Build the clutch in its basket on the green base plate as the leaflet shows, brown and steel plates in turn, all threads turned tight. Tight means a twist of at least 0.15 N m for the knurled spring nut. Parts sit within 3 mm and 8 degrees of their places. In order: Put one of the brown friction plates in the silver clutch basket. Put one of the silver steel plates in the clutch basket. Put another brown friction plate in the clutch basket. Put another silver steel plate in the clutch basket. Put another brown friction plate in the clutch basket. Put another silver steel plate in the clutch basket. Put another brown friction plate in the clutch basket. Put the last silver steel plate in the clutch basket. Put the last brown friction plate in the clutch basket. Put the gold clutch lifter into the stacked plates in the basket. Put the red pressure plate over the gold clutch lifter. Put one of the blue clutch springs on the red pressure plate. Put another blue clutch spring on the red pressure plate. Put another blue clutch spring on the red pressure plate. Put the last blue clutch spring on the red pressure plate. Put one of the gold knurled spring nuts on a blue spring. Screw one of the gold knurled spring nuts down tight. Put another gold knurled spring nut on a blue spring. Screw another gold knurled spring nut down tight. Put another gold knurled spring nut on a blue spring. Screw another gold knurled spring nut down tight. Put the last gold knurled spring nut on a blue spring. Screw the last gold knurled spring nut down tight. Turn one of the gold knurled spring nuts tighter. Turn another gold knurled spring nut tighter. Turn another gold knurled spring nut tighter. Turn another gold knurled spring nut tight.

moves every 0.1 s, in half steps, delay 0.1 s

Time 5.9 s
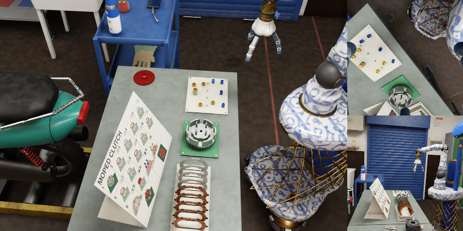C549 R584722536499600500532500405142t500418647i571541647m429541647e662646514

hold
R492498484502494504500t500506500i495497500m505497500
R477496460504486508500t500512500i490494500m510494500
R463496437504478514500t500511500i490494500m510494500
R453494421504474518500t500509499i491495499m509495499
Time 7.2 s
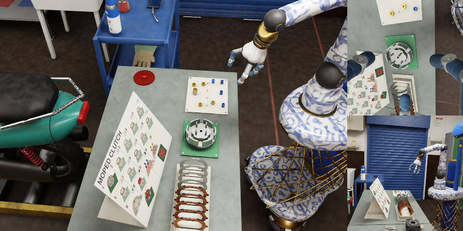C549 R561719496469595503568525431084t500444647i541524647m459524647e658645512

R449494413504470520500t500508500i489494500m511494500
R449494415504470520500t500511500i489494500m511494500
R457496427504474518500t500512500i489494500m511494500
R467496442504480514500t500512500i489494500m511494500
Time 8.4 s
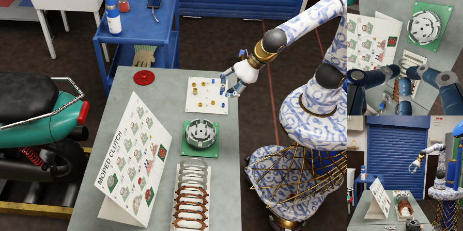C549 R545717469450587496579543457010t500483645i509505644m491505644e649645504

Rt500500501i504503502m496503502 B500516494
B500524492
B500531489
B500536487
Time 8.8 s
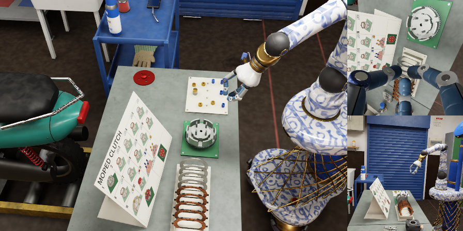C549 R547717465450587496578543456010t500486645i511506645m489506645e651645498

B500541485
Rm499500500 B500546484
B500549483
B500551482
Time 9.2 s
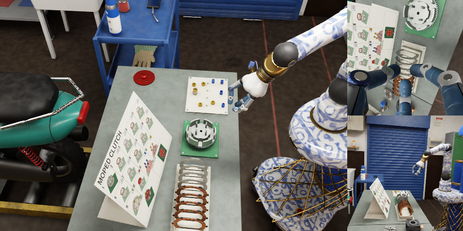C549 R551717452450587499576543452017t500484646i514509647m486508647e656645483

B500552482
B500552482
B500549483
B500546484
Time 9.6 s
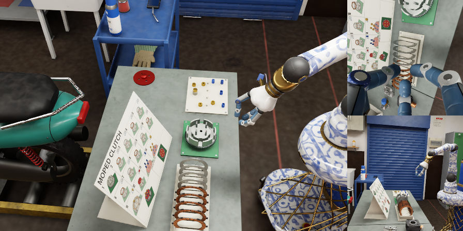C549 R554717439450587501574543448017t500484647i514509647m485508647e661645463

B500543485
B500538487
B500532489
B500525491
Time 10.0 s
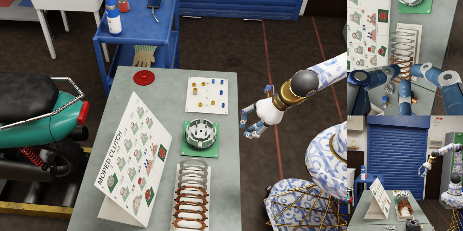C549 R557717425450587504571544445017t500484647i514509647m485508647e665645446

B500517494
B500510497
hold
hold
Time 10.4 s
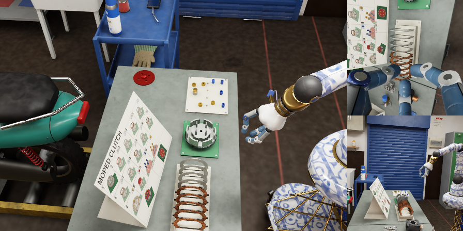C549 R558717421450587505570543444017t500484647i514509647m485508647e666645438

hold
hold
hold
R484520478
R467542452
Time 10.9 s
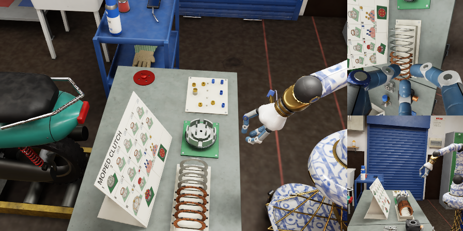C549 R558717421450587505570543444017t500484647i514509647m485508647e666645438

R453558433
R449562427
R445566423
R445568421
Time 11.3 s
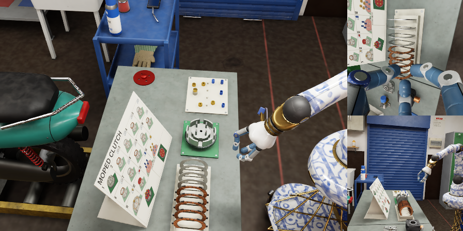C549 R550728409451587505571543444017t500484647i514509647m485508647e653646429

R445568421
R447566423
R445566423
R445566423
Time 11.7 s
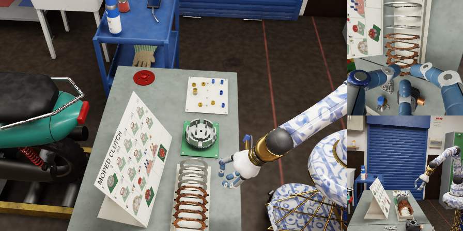C549 R539741394451587505571543444017t500484647i514509647m485508647e637653416

R447566423
R449564429
R457556447
R468544468
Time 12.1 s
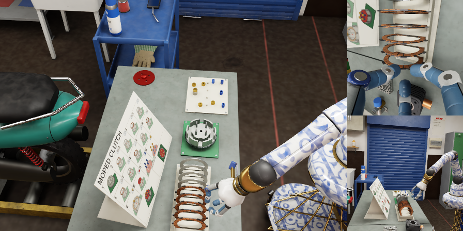C549 R527757376451587505571543444017t500484647i514509647m485508647e623666404

R482524486
hold
hold
hold
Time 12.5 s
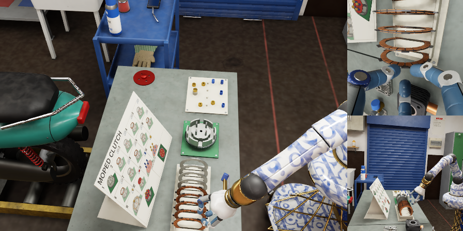C549 R522763372451587505570543444017t500484647i514509647m485508647e619672400

R500500500
R498504500
R488518500498500500500
R480534502498502500500
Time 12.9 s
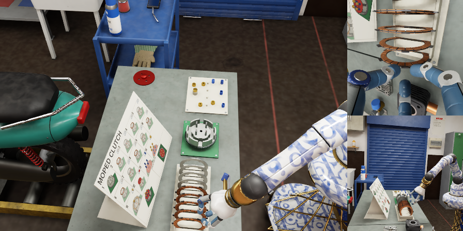C549 R522763372450587505570544444017t500484647i514509647m485508647e619672400

R478540502
R482532502
R490518502
R498504500498500502500
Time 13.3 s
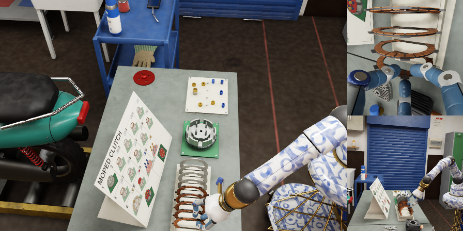C549 R519770372450587505570543443017t500484647i514509647m485508647e614677399

hold
hold
Rt500503500i498498500m502499500
Rt500505500i496497500m504498500
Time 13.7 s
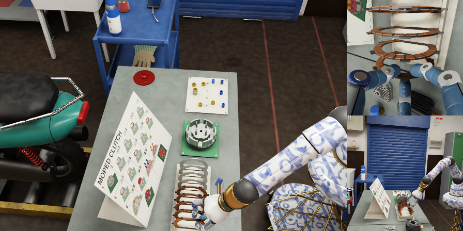C549 R518771372450586504570543443017t500484647i514509647m485508647e614677399

Rt500505500i495497500m504498500
Rt500505500i495497500m505497500
Rt500505500i495497500m505497500
Rt500503500i495497500m501500500
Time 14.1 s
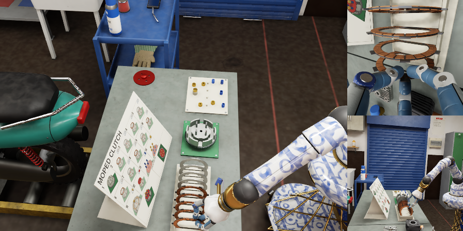C549 R518771372450586504570543443008t500489647i510506647m489506647e614677399

Rt500499499i494497499m500500499
Rt500504498i494498497m508495496
Rt500509496i490495493m513492493
Rt500512494i487493490m516491490
R500496500
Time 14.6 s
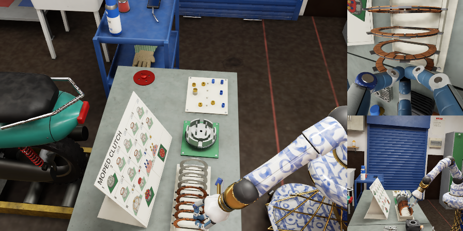C549 R518771372450586504570543443002t500492646i506503647m490505647e614677399

R500474500m515491491
R502448500e516480506
R510420500
R520404498
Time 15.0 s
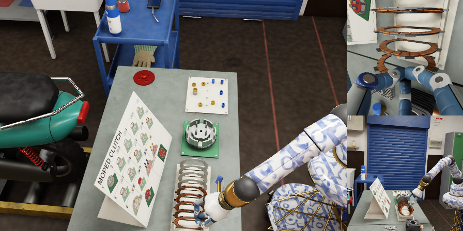C549 R518766372450586504570543443000t500493646i506503646m491506647e615675400

R526394502502500500500
R532394506504500500500
R538402517510498500500
R546412533518494502500
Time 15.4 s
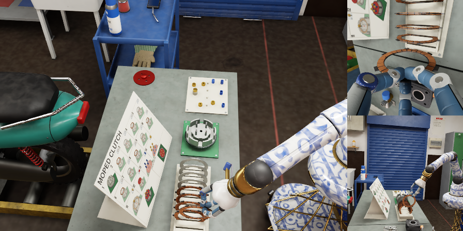C549 R522747372449586504570544443000t500493646i506503646m491506647e624665405

R551432553528492502500
R547454569534490504500
R535484576536488503500
R523504580538488503500
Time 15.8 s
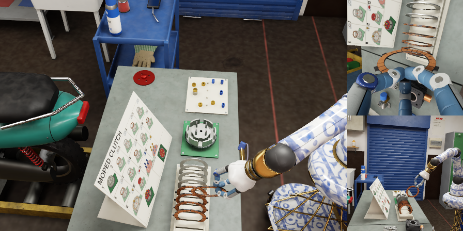C549 R533730383447583516571554456000t500493646i506502646m491506647e636656410

R515520582538488503500
R511526582538488503500
R509532582538490503500
R507534580538490505500e506502486
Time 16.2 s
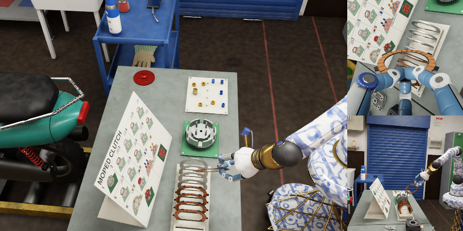C549 R537732400442575532573565479000t500493646i506502646m491506647e640653412

R505538582538488505500e502504480
R505538582536488503500e496508478
R503540582536488503500
R503542582538488505500
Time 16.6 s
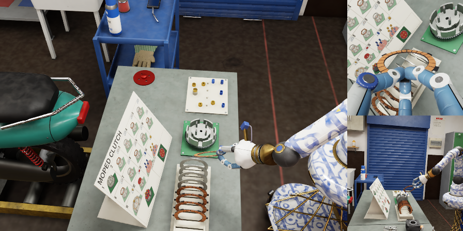C549 R537740418436562545571570503000t500493646i506502646m491506647e641654409

R501544582538488505500
R501546584536488505500
R501546584536488503500
R501546584536488503500
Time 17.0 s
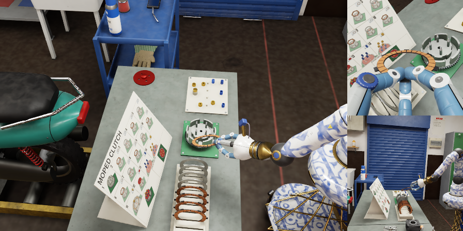C549 R537748436430546554567569528000t500493646i506502646m491506647e636659402

R499546586538488505500
R499548584536488505500
R499550582534488506500
R499550580532488506500
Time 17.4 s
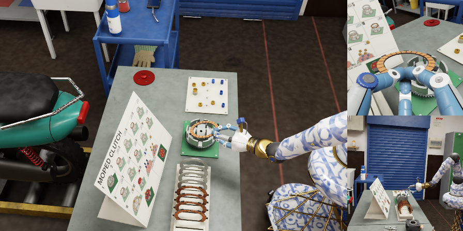C549 R536757454424528558561560551000t500493646i506502646m491506647e622671396

R499548564526490504500
R501540544518494502500
R500522522510498502500
hold
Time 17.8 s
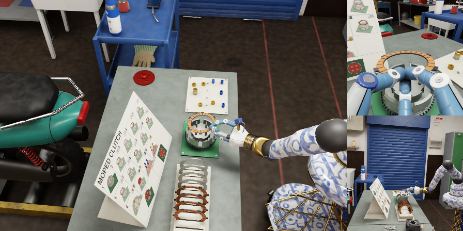C549 R536767467419515557556550566000t500493646i506502646m491506647e608688396

hold
R502500498
R500502500
R500510500494498496500
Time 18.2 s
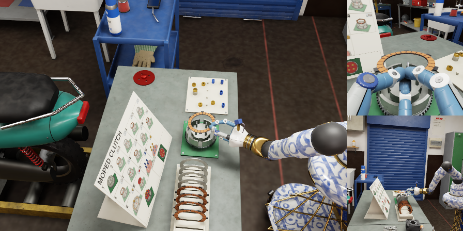C549 R536768468419514557555550567000t500493646i506502646m491506647e606690395

R500522500490498492500
R500534500490498494500
R500542500494498496500
R500540500
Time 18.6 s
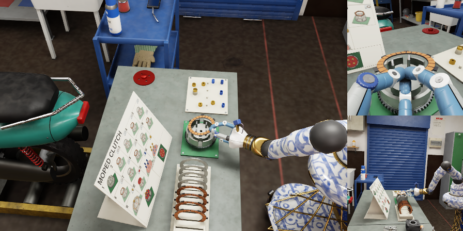C549 R536772468419520555556551565000t500493646i506502646m491506647e605690397

R500536500
R500530500
R500522500
R502512500
